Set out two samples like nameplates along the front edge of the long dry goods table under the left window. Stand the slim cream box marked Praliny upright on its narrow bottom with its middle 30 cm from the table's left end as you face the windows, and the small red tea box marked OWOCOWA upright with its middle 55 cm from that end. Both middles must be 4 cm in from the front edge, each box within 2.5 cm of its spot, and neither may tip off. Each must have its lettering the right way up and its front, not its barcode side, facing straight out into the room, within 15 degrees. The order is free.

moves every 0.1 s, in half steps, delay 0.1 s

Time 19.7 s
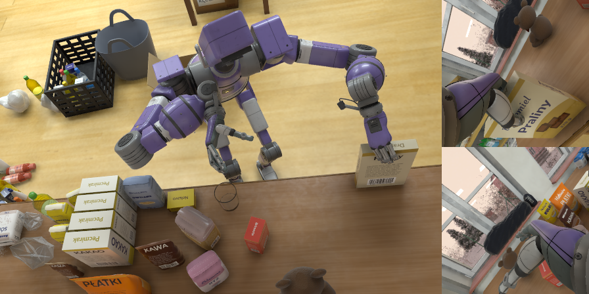C556 R464733394574516435433509426096t515488623i521606624m504606625r487607622e383738409 L573778407543589484511512599035t515477625i521427626m504428625r487428621e572772502

Lt500511500i500489500m500489500r500490500
Lt500511500i500487499m500490500r500490500
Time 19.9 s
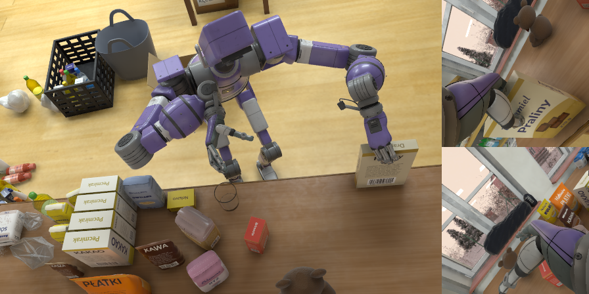C556 R464733394574516435433509426096t515488623i521606624m504606625r487607622e383738409 L573778407543589485511512599039t515479625i521425626m504425625r487425621e572772502

Lm500495500r500494500
Lt500503500i500499500
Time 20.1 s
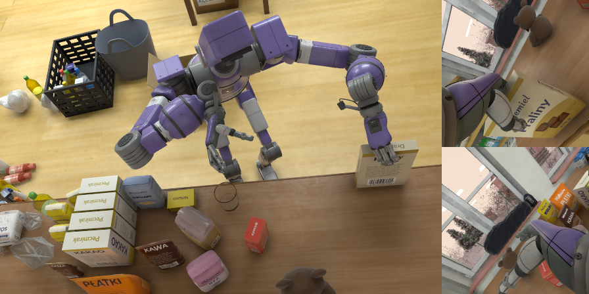C556 R464733394574516435433509426096t515488623i521606624m504606625r487607622e383738409 L573778407543589485511512599055t515487625i521416625m504418625r487418621e572772502

Li500503500
hold
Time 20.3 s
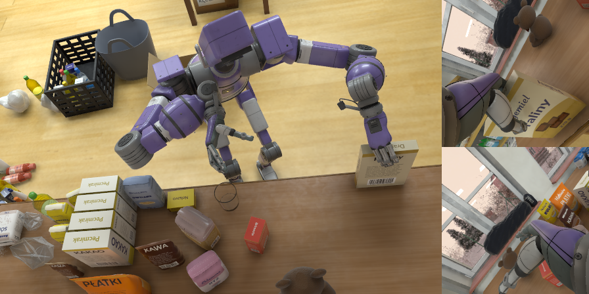C556 R464733394574516435433509426096t515488623i521606624m504606625r487607622e383738409 L573778407543589485511512599060t515490625i521413625m504416625r487416621e572772502

hold
R500506488499494502500t500505501i500495501m500494500r500495500e474498508 L496486500
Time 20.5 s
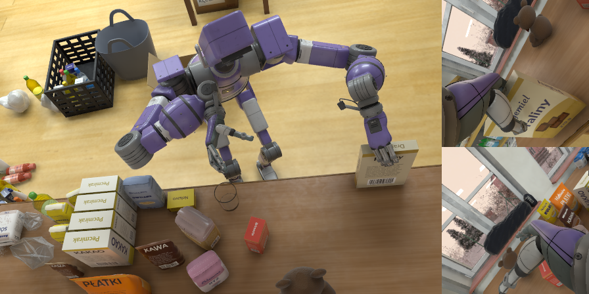C556 R464733394574516435433509426096t515488623i521606624m504606625r487607622e383738409 L573778407543589485511512599059t515490625i521416625m504417625r487416621e572772502

R500516472497486505500t500511501i500489501m500489500r500489500e449502519 L491470499
R499528451498476508500t500511501i500488501m500488500r500488500e424524527 L484448500
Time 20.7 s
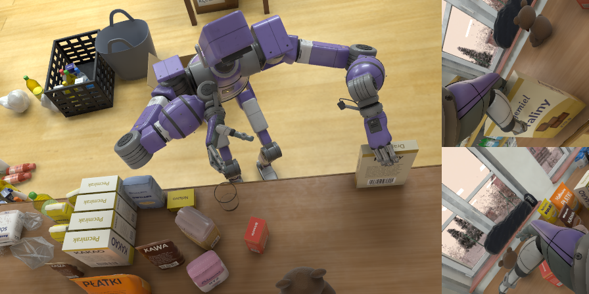C556 R464734393575516436434509425096t515489623i521604625m504605625r487605622e381738410 L573777407543589484511512599059t515490625i521416625m504417625r487416621e572771502

R500538437498468511500t500506500i500496500m500495500r500495500 L479430500
R498542427497464512500t500504500i500497500m500495500r500496500 L477420500
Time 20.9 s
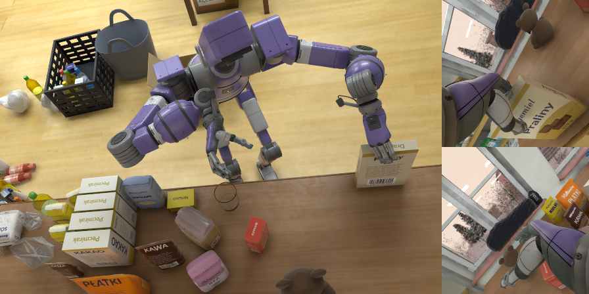C556 R464737389579518442440506420083t515498624i521595626m504596625r488596622e374740412 L571772407543589484511512599059t515490625i521416625m504417625r487416621e572770499

R498542427495462513500t500510501i500495500m500497500r500497500 L477420503
R500540437493464517500t500502500i500499500m500498500r500498500 L486426515
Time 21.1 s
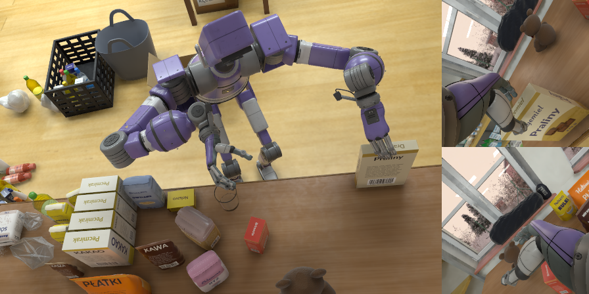C556 R465741381585521452451503413079t515500624i521593626m504594625r488594622e365745416 L569763407543589484511512599059t515490625i521416625m504417625r487416621e571767495

R501536450489468519500t500506500i500498500m500498500r500499500 L500436535
R503528471486474524500t500497500i500501500m500499500 L519452559
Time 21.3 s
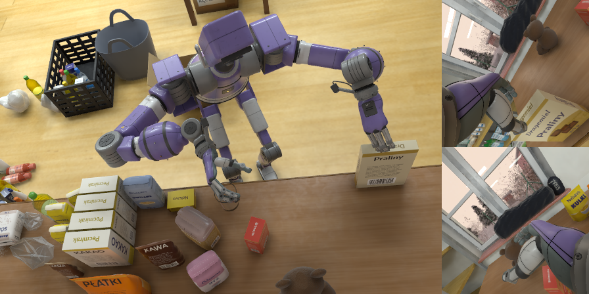C556 R465745375590525464463498407071t515505625i521590626m504592625r488592622e359749420 L567755409543589484511512599059t515490625i521416625m504417625r487416621e571763491

R505524487482478527500t500497500 L529464573e518482561
R506520494481480528500 L527476564
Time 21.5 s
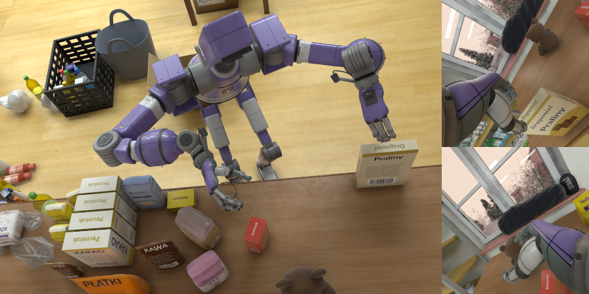C556 R465749372591531471473491404070t515506625i521590626m504591625r488592622e356750422 L569750415543589484511512599059t515490625i521416625m504417625r487416621e572761494

R509522496480482530500 L519484546
R508520493480482530500 L510492522
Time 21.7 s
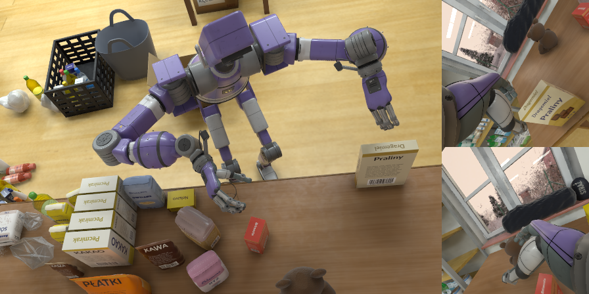C556 R466751371589539475481482403073t515503625i521591626m504591625r488592622e355750422 L572747422543589484511512599059t515490625i521416625m504417625r487416621e573759501

R509520496481482528500
R508520498481482528500 L500500500
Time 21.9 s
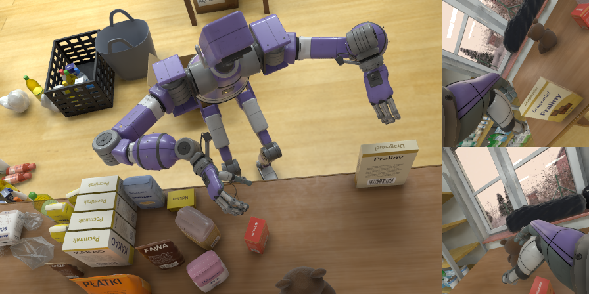C556 R467754371586547478490473404074t515503625i521591626m504591625r488592622e356750422 L573746425543589484511512599059t515490625i521416625m504417625r487416621e574759503

R508520498480482530500
R509520496480482530500 L500500500
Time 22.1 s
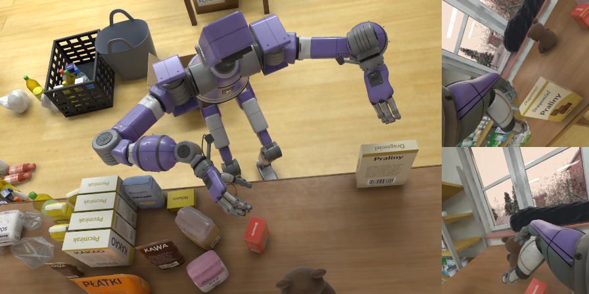C556 R467756371582554480500466406074t515503625i521591626m504591625r488592622e356749422 L573746425543589484511512599059t515490625i521416625m504417625r487416621e574759503

R509520496481482528500
R509522496481482528500e509480496
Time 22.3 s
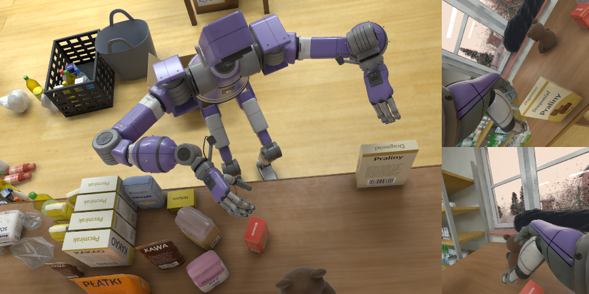C556 R468759370576562481510459409074t515503625i521591626m504591625r488592622e357748422 L573746425543589484511512599059t515490625i521416625m504417625r487416621e574759503

R510522499480482530500
R510520499480482530500
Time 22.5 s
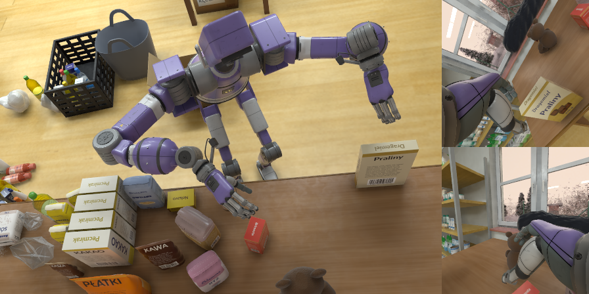C556 R469761370571568482521455413074t515503625i521591626m504591625r488592622e358746421 L573746425543589485511512599059t515490625i521416625m504417625r487416621e574758503

R510522499480482530500
R511520497481482528500
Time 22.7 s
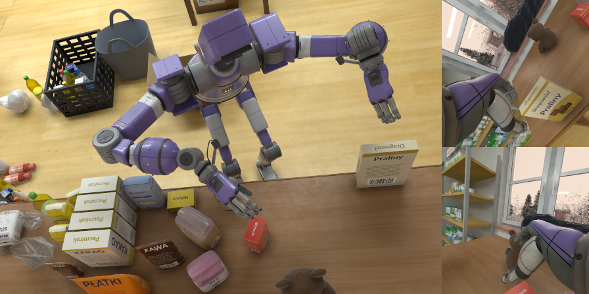C556 R470764370564575481532452419074t515503625i521591626m504591625r488592622e359744420 L573746425543589485511512599059t515490625i521416625m504417625r487416621e574758504

R510522499481482528500
R510520499480482530500
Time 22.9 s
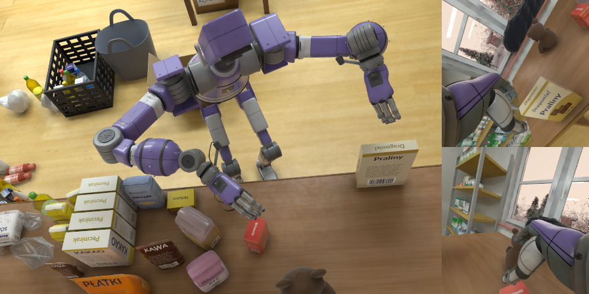C556 R471766369557580480543450425074t515503625i521591626m504591625r488592622e361742420 L573746425543589485511512599059t515490625i521416625m504417625r487416621e574758504

R510522499480482530500
R508524498483482529500e522470494
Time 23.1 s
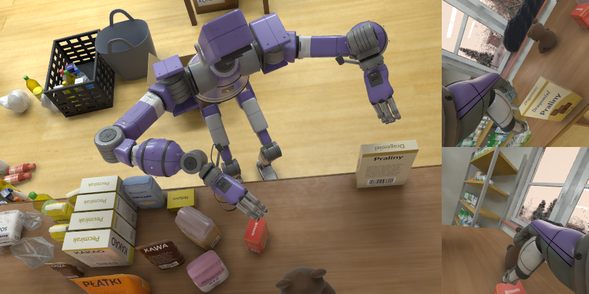C556 R471769369549584477553450432074t515503625i521591626m504591625r488592622e362740419 L573746425543589485511512599059t515490625i521416625m504417625r487416621e574758504

R504524498485480530500e521470496
R500524496489480531500e521472496
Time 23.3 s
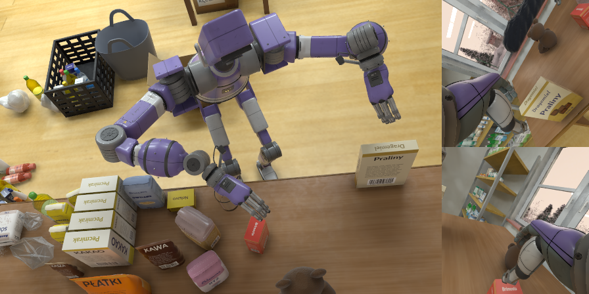C556 R472772369542587474563452439074t515503625i521591626m504591625r488592622e365738418 L573746425543589484511512599059t515490625i521416625m504417625r487416621e574758504

R497528494493480533500e521486491
R494532494494480534500e522492490
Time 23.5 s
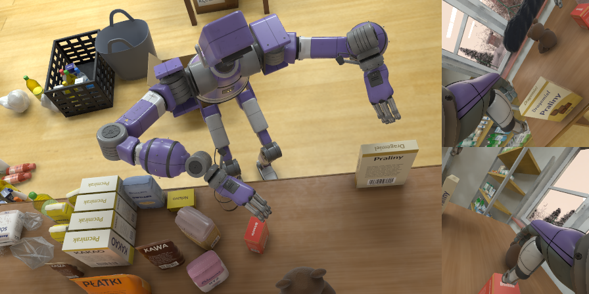C556 R472774368533590473572457446074t515503625i521591626m504591625r488592622e367735417 L573746425543589485511512599059t515490625i521416625m504417625r487416621e574758503

R494532494494478534500e522494490
R494532494493478533500e527488490
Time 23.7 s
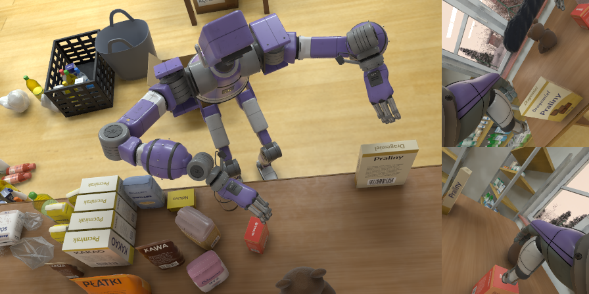C556 R471778368524593474581466452074t515503625i521591626m504591625r488592622e369734416 L573746425543589484511512599059t515490625i521416625m504417625r487416621e574758503

R494530494493480533500
R496524495494484526500
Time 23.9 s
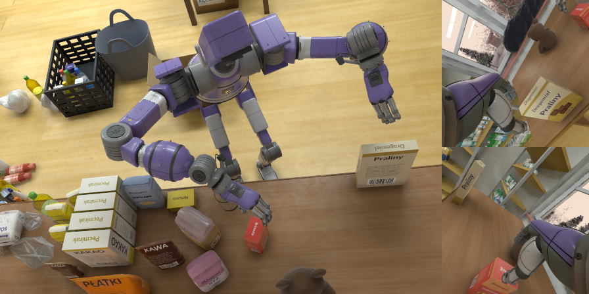C556 R470781367515595473588475460074t515503625i521591626m504591625r488592622e372733415 L573746425543589485511512599059t515490625i521416625m504417625r487416621e574758503

R498514496497490517500
R498508499498494508500
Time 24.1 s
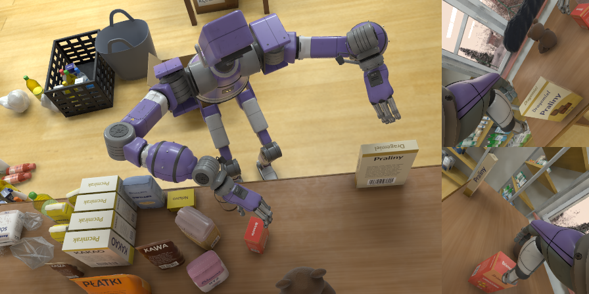C556 R469784366507596472593483466074t515503625i521591626m504591625r488592622e374732414 L573746425543589484511512599059t515490625i521416625m504417625r487416621e574758503

hold
R500500500500500500500
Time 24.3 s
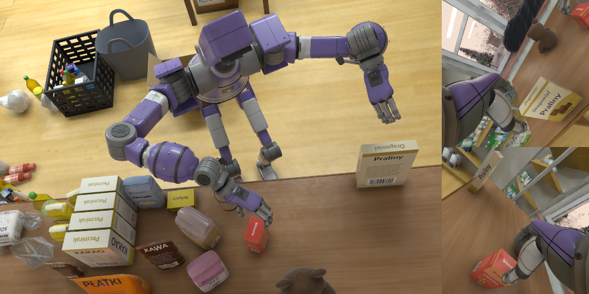C556 R469785366504596471594486469074t515503625i521591626m504591625r488592622e375732414 L573746425543589485511512599059t515490625i521416625m504417625r487416621e574758503

hold
R499502497
R499510497
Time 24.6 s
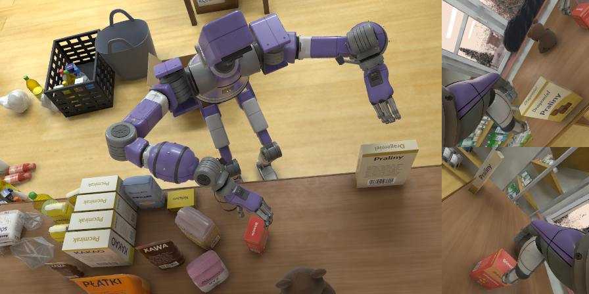C556 R469785366504596471594486469074t515503625i521591626m504591625r488592622e375732414 L573746425543589485511512599059t515490625i521416625m504417625r487416621e574758503

R499522495
R497538489
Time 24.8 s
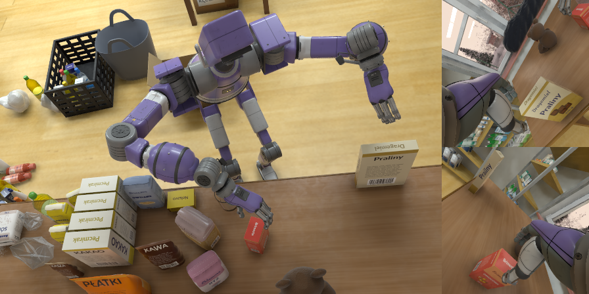C556 R469786366504596471594486469074t515503625i521591626m504591625r488592622e375732414 L573746425543589485511512599059t515490625i521416625m504417625r487416621e574758503

R496548486500498500500
R495548488
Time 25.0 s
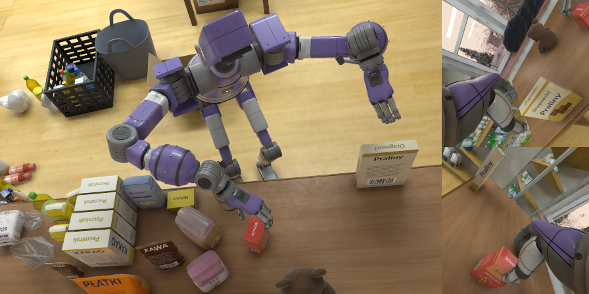C556 R469789365504596471594486469074t515503625i521591626m504591625r488592622e376734413 L573746425543589484511512599059t515490625i521416625m504417625r487416621e574758503

R495544488
R495542488
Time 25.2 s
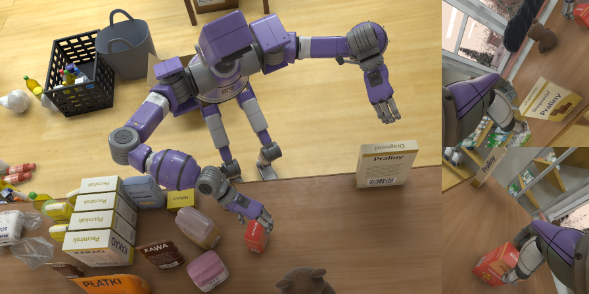C556 R468795364504596471594487469074t515503625i521591626m504591625r488592622e376736412 L573746425543589485511512599059t515490625i521416625m504417625r487416621e574758503

R497542489e508514493
R498532492
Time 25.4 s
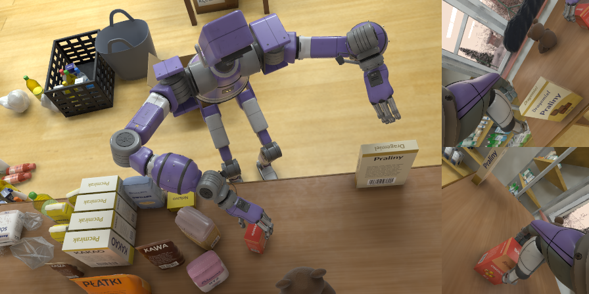C556 R468799362504596471594487469074t515503625i521591626m504591625r488592622e376739412 L573746425543589484511512599059t515490625i521416625m504417625r487416621e574758503

R498520496
R498510499
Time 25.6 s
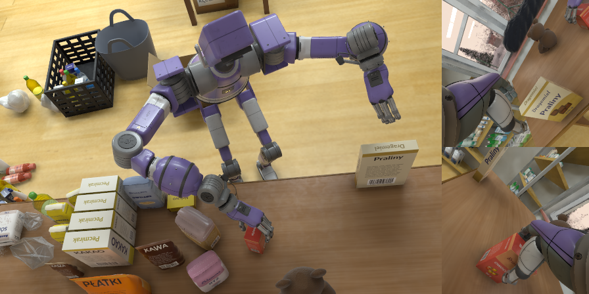C556 R467803361504596471594486470074t515503625i521591626m504591625r488592622e377740411 L573746425543589485511512599059t515490625i521416625m504417625r487416621e574758503

hold
hold
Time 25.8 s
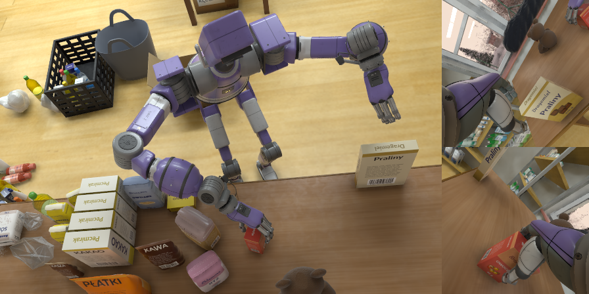C556 R467804361504596471594486470074t515503625i521591626m504591625r488592622e377740411 L573746425543589484511512599059t515490625i521416625m504417625r487416621e574758503

Rt500501500i500499500m500497500r500497500
Rt500503500i500496500m500495500r500495500
Rm500495500r500495500
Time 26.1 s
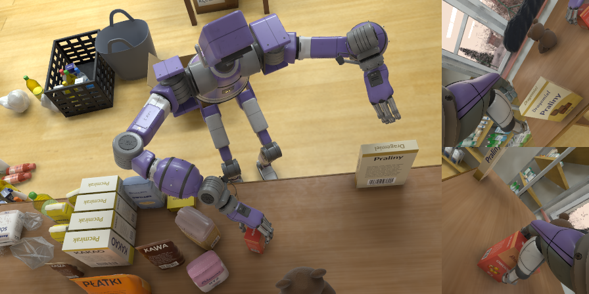C556 R467804361504596471594486469073t515503625i521591626m504590625r488591622e377740411 L573746425543589484511512599059t515490625i521416625m504417625r487416621e574758503

Rt500503500i500496500m500495500r500495500
Rt500503500i500496500m500495500r500495500
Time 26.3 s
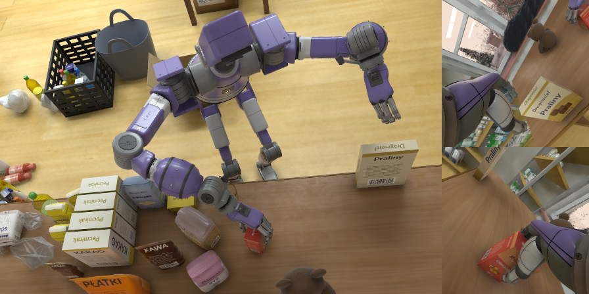C556 R467804361504596471594486469068t515505625i521588626m504586625r488587622e377740411 L573746425543589484511512599059t515490625i521416625m504417625r487416621e574758503

Rt500503500i500496500m500495500r500495500
Rt500503500i500496500m500495500r500495500
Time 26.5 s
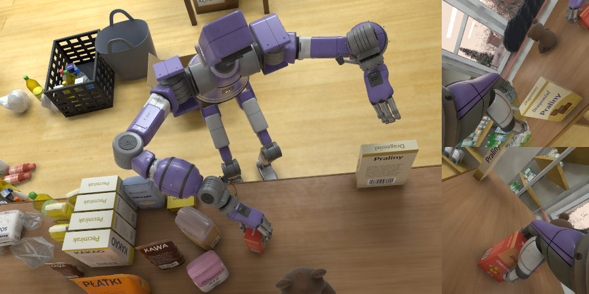C556 R467804361504596471594486469063t515506625i521586626m504583625r488584622e377740411 L573746425543589485511512599059t515490625i521416625m504417625r487416621e574758503

Rt500503500i500496500m500495500r500495500
Rt500503500i500495500m500495500r500495500
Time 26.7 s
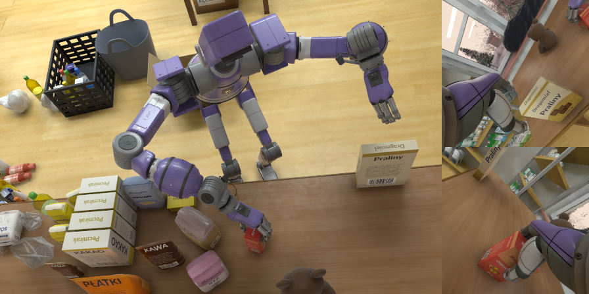C556 R467804361504596471594486469059t515508625i521583626m504580625r488581622e377740411 L573746425543589485511512599059t515490625i521416625m504417625r487416621e574758503

Rt500504500i500495500m500495500r500495500
Rt500504500i500495500m500495500r500495500
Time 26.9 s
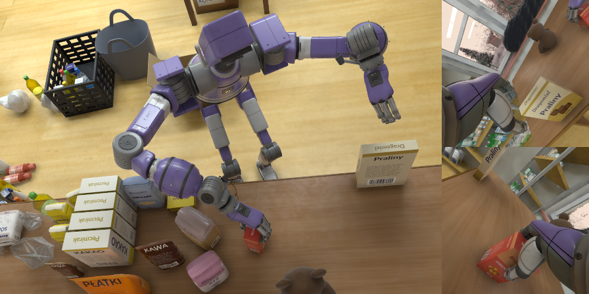C556 R467804361504596471594486469054t515510625i521580626m504577625r488578622e377740411 L573746425543589485511512599059t515490625i521416625m504417625r487416621e574758503

Rt500504500i500494500m500495500r500495500
Rt500499500i500494500m500500499r500495500
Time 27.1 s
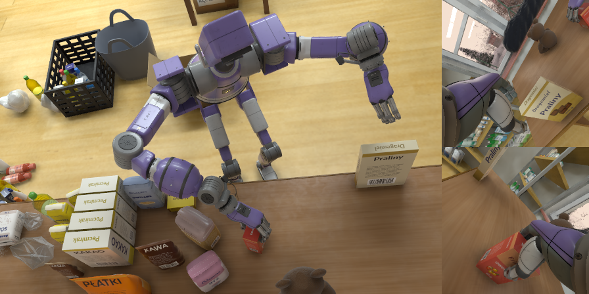C556 R467804361504596471594486469050t515511625i521577626m504575626r488575622e377740411 L573746425543589485511512599059t515490625i521416625m504417625r487416621e574758503

Ri500494500r500501500
Rt500506499i500498499m500498499r500499500
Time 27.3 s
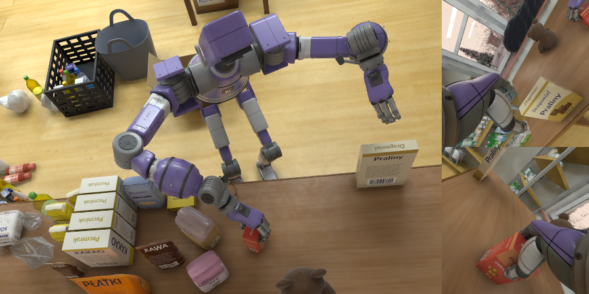C556 R467804361504596471594486469048t515511625i521574626m504573626r488573622e377740411 L573746425543589485511512599059t515490625i521416625m504417625r487416621e574758503

Rt500513499i500497499m500496500r500498499
Rt501517498i500495498m500495499
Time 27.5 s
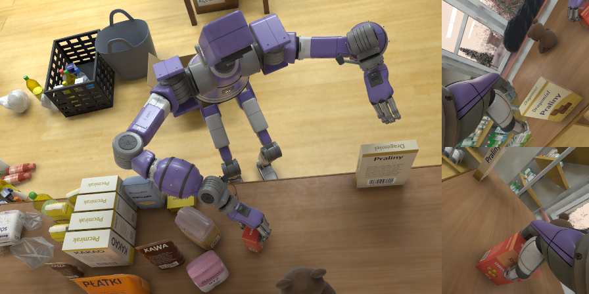C556 R467804361504596471594486469048t515510625i521573626m504574625r488573622e377740411 L573746425543589485511512599059t515490625i521416625m504417625r487416621e574758503

Ri500493499
Ri500492499m500495499
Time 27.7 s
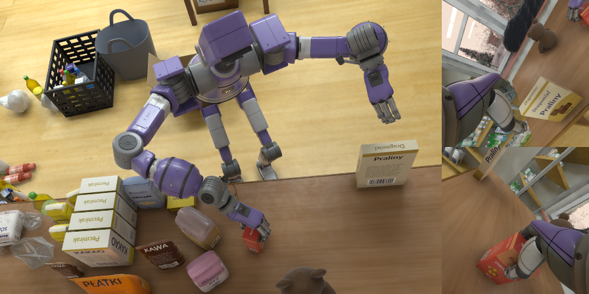C556 R467804361504596471594486469046t516512624i521573625m504573625r488573621e377740411 L573746425543589485511512599059t515490625i521416625m504417625r487416621e574758503

hold
Rt499514498
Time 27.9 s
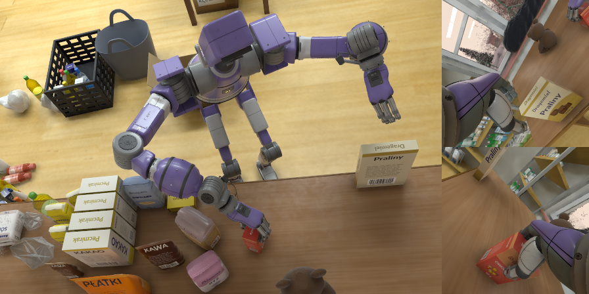C556 R467804361504596471594486469045t516513624i521573625m504573625r487573621e377740411 L573746425543589485511512599059t515490625i521416625m504417625r487416621e574758503

hold
hold
R500490500
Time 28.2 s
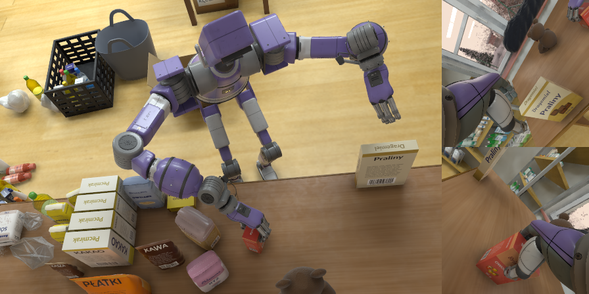C556 R467804361504596471594486469045t516513624i521573625m504572625r487573621e377740411 L573746425543589485511512599059t515490625i521416625m504417625r487416621e574758503

R503478502500502500500
R513464510500510500500
